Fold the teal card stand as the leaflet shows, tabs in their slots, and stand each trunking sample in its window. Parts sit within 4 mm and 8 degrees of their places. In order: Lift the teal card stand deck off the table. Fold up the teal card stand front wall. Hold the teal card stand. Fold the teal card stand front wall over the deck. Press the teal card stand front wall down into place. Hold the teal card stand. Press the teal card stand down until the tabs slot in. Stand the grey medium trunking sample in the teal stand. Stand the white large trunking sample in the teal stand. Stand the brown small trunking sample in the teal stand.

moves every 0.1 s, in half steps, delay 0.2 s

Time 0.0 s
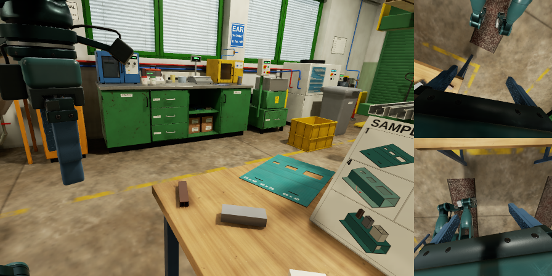C518 R454531320501600500565500424110e437498250 L405526389500600500435499576110e356485443

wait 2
R497502505503502503500
R491502513506504507500
R485504521507508512500
R479504530511512518500
R475502538514516521500
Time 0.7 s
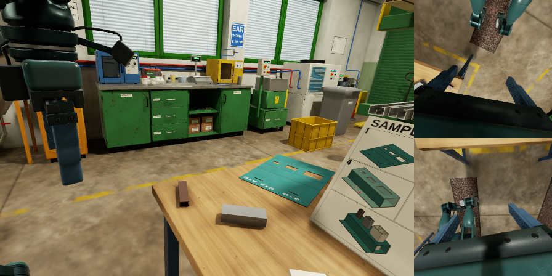C518 R452531322496600504562506422110e437497250 L405526389500600500435499576110e356485443

R469500546517522526500
R463496555519526534500
R461490562519530540500
R460482569519536547500
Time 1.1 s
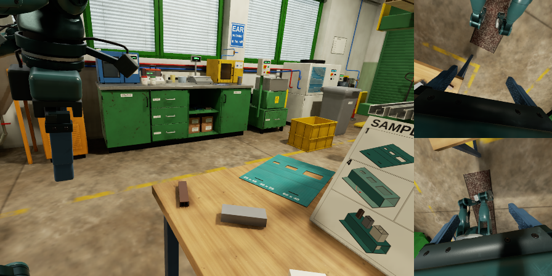C518 R445531332477596519546527415110e438496252 L405526389500600500435499576110e356485443

R462474576518542553500
R468464583518548559500
R476454589516552566500
R489446592511558574500e515506519
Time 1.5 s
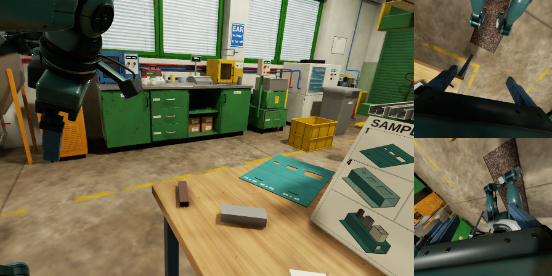C518 R438526349453577542503549413110e441494255 L406526389500600500435499576110e356485443

R507440595507562581500
R527438594503564590500
R552440594499566598500
R576450591494568603500
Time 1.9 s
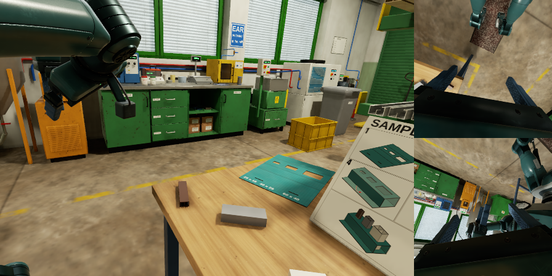C518 R439514369443541571438535430110e444494260 L406526389500600501435499576110e356485443

R599466583492568608500
R619486574489568613500
R632508566487566615500
R636530559487566613500
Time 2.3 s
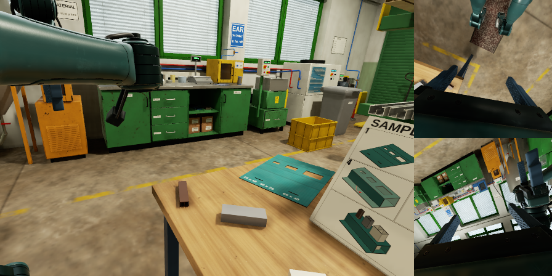C518 R459506388467507594410466472110e448495267 L405526389500600501435499576110e356485443

R630550554487562607500
R616568554488560601500
R597582553485556597500
R574596551482552596500
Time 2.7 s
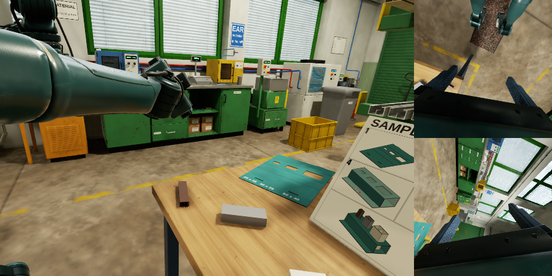C518 R487516400510506599461408510110e453499277 L406526389500600501435499576110e356485443

R545604546481548590500
R521618540478546589500e514524569
R496622532476542587500e511532563
R474620526472538582500e507530566
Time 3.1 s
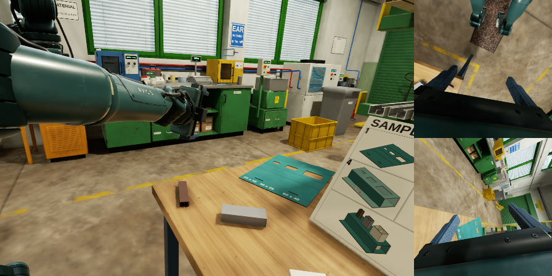C518 R498539410532535588536410523110e457502292 L405526389500600501435499576110e356485443

R456610522471536578500e504524567
R447594518471532570500e500524562
R448570516472528559500
R456548514474524548500
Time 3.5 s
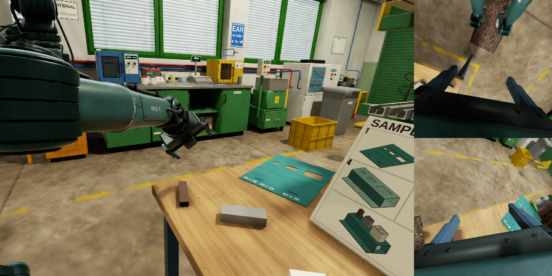C518 R490563415523569569585452520110e458508306 L406526389500600500435499576110e356485443

R464526512475522540500
R470512510477518531500
R475502509480514524500
R479498508482512519500
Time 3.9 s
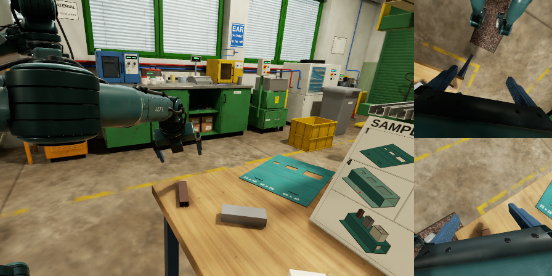C518 R481570417508585552598484510110e457509318 L406526389500600500435499576110e356485443

R483494505488510516500
R485494504490508511500
R488496503492506508500
R494498502495504505500
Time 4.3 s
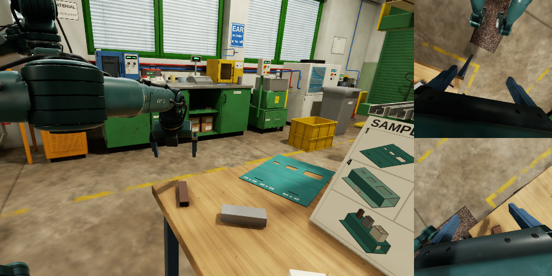C518 R477569419501590543600497503110e455508324 L406526389500600500435499576110e356485443

hold
hold
hold
B503502498
R500500500 B508505494
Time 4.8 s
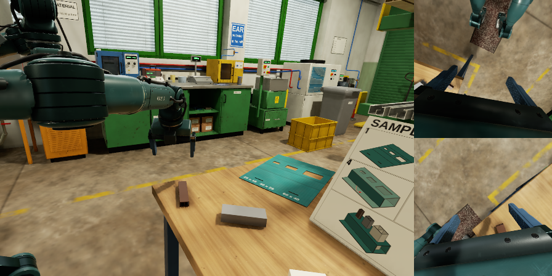C518 R476569419500591541600500501110e455508326 L406526389500600500435499576110e356485443

B512509490
R501502502 B517512487
B521515484
B526517481
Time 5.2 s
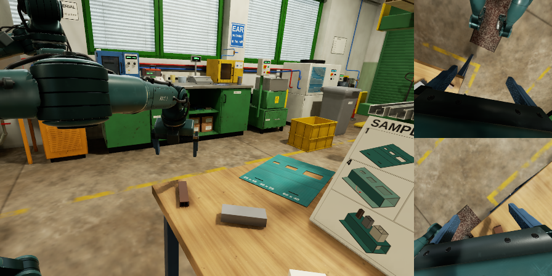C518 R480569421501591541600500498110e456508328 L408526393500600501437499578110e360485449

B530520478
B534523475
B537525472
B540527470
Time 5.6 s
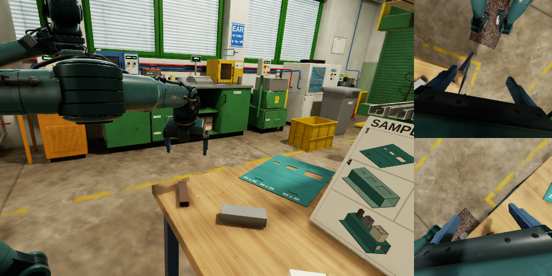C518 R490569426504591541600500492110e460508335 L416526403500600501442499582110e372485462

B544529467
B547531465
B549533463
B551534462
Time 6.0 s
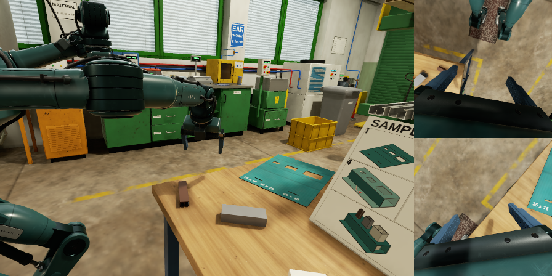C518 R504569432508591540598500482110e465508344 L429526417500600501451499587110e391485479

B553535461
B554535460
B556536459
B556536459
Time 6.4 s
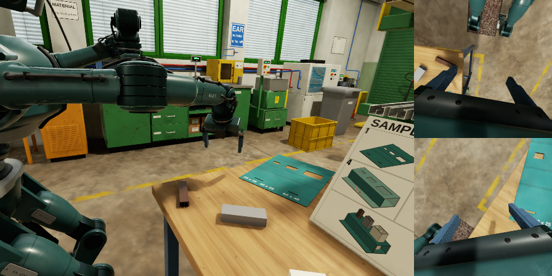C518 R525569438513591539595500468110e474508355 L449526433500600501463499593110e416485498

B556536458
B555536458
B555536459
B554536460
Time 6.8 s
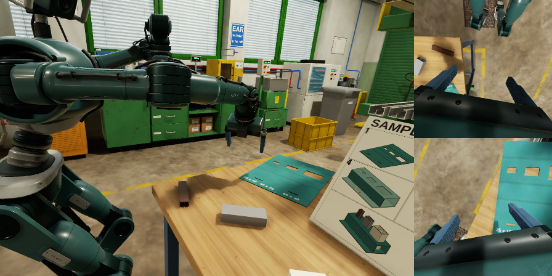C518 R543569440517591537591500458110e484508365 L467526444500600501474499597110e445485514

B552534461
B550533463
B548532464
B546531466
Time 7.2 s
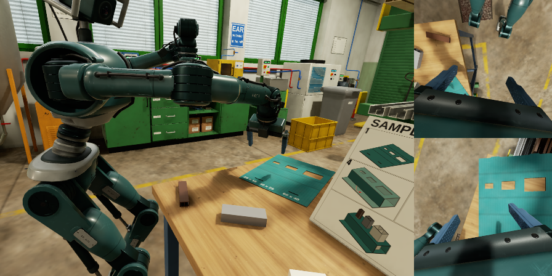C518 R562569441522591535585500447110e494508374 L487526454500600501486499599110e474485526

B542528469
B539526471
B536524473
B532522475
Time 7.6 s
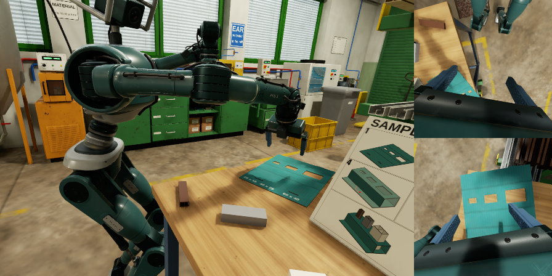C518 R578569440525591532579500439110e504508379 L504526460500600500495499600110e498485533

B528519479
B523516483
B519513486
B515510489
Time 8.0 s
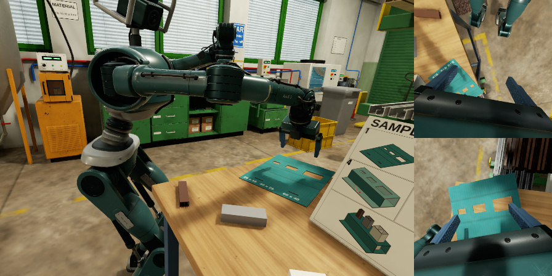C518 R589569438527591531575500434110e511508383 L516526463500600501502499600110e515485537

B510507492
B505504495
hold
hold
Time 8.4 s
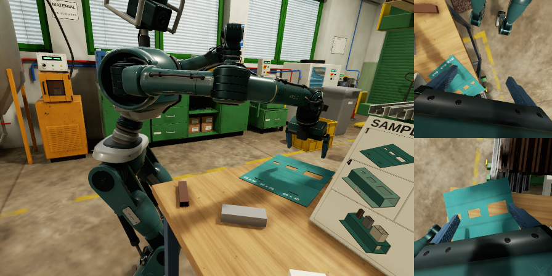C518 R593569437528591530573500432110e513508384 L521526464500600500505500600110e522485537

hold
hold
hold
L498500499499498502500
L493502496497494505500
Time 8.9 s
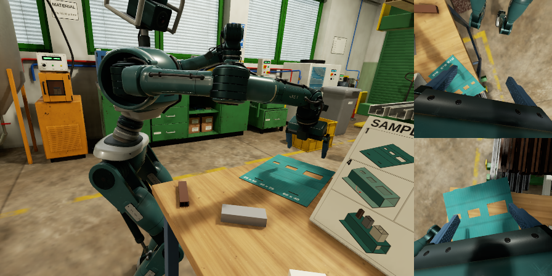C518 R593569437528591530573500432110e513508384 L521526464500600501505499600110e522485537

L487506491493488512500
L479506485491482519500
L474506480486474526500e504516507
L466504474485466535500e505520511
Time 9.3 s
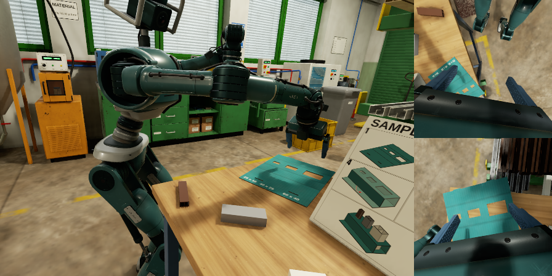C518 R593569437528591530573500432110e513508384 L518527462491600495496504600110e523487538

L461498469485460543500e507528511
L457490464487454551500e507532511
L458482459487448559500e507540512
L463470456490442569500e507544517
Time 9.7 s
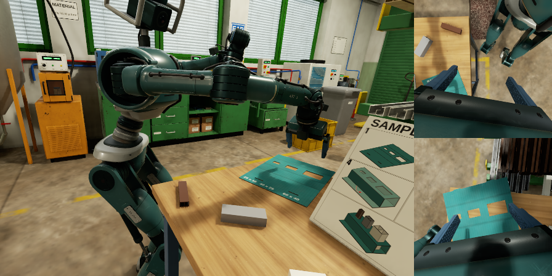C518 R593569437528591530573500432110e513508384 L510526456465591478464508593110e524493540

L472458456495440580500e505544517
L482446455501438589500e503552520
L499436457507438597500e501554520
L521428461511440605500
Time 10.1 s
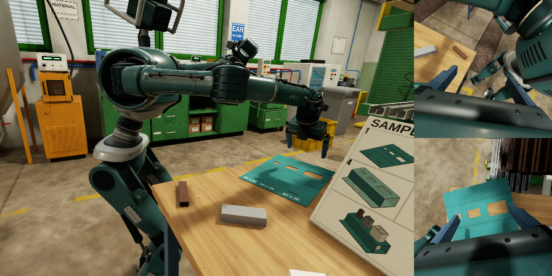C518 R593569437528591530573500432110e513508384 L503517446436559451429478567110e525503544

L545426467514442614500
L567428474517448624500
L591438484518456630500
L612454493519464634500
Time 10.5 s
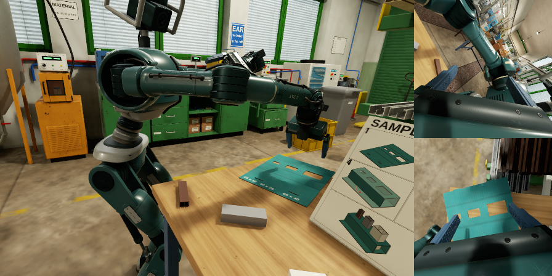C518 R593569437528591530573500432110e513508384 L512501438434507425455417532110e524515548

L630472505516470637500
L640494514512476638500
L645518523508482637500
L641540531500488632500
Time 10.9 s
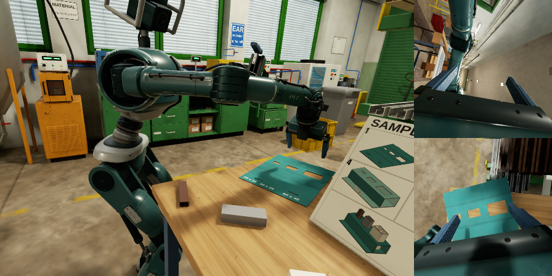C518 R593569437528591530573500432110e513508384 L539495438471466411546413518110e522526553

L633560539497490627500e477554516
L623578544493492622500
L605588544487494613500
L589594545485494606500
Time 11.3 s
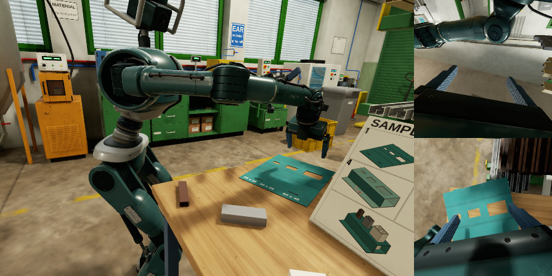C518 R593569437528591530573500432110e513508384 L569507446518459410597490524110e517536557

L573594542484494595500
L558592540485494585500
L544584534486494572500
L532574529487494559500
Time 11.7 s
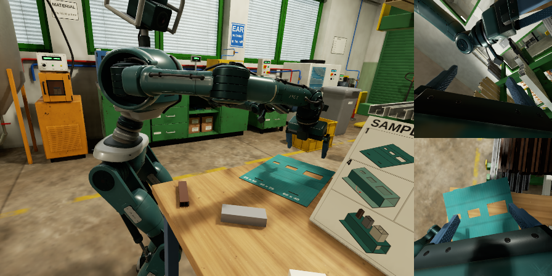C518 R593569437528591530573500432110e513508384 L586528456547474416576560524110e513543561

L521560525488494547500
L513546519491496536500
L507528511494498522500
L505514505
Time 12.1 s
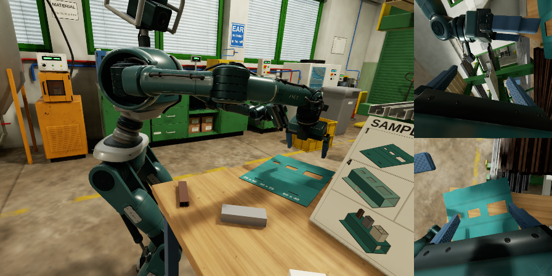C518 R593569437528591530573500432110e513508384 L591541461558487419547586520110e510546562

L502504501501500502500
hold
hold
hold
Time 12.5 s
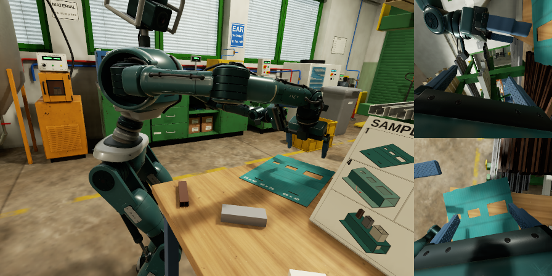C518 R593569437528591530573500432110e513508384 L592543462559489420543588519110e510546563

hold
R501516502500500500460
R501532504500500500460
R501538504500500500460
R501536502500500500460
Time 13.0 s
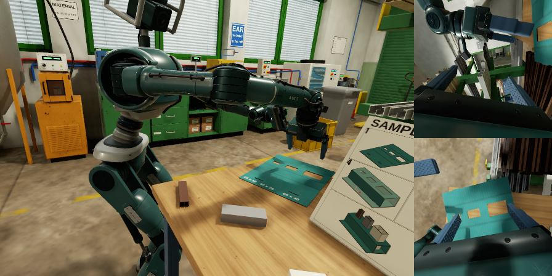C518 R593573438528591530573500432096e513510385 L592543462559489420543588519110e510546563

R499536504500498500461
R499536504
R501536504
R501536504
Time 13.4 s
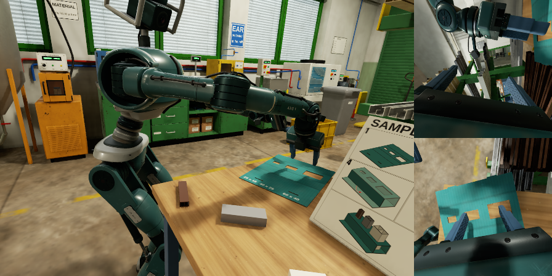C518 R593581438527591530574500433060e514514386 L592543462559489420543588519110e510546563

R501536502
R500536500e502514508
R500522500e502504506
hold
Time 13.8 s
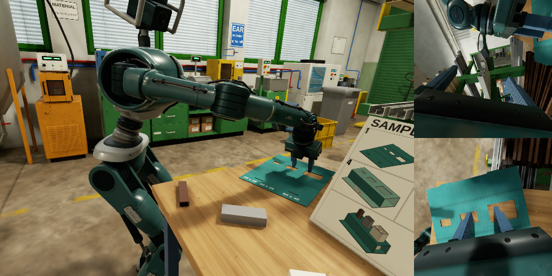C518 R593589439527591530574500433048e514519388 L592543462559489420543588519110e510546563

hold
R500506500501500502460
R500506500501500502460
R497506503501500502460
